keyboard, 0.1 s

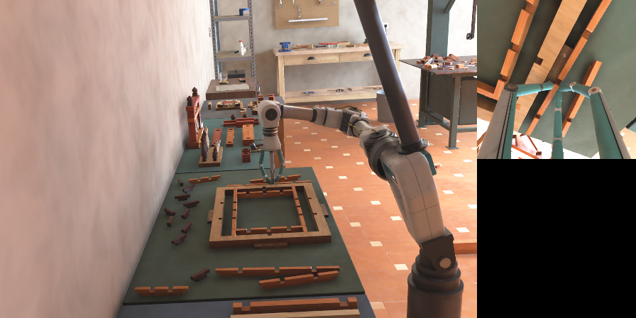R 97 691 1883, 1 100 2, 3 -2 100, 6, tips 0 -13 196, 4 6 197, -3 6 196. Base. Camera 710, -2 29 96, 100 6 0

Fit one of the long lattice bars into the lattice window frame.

> r1 z23
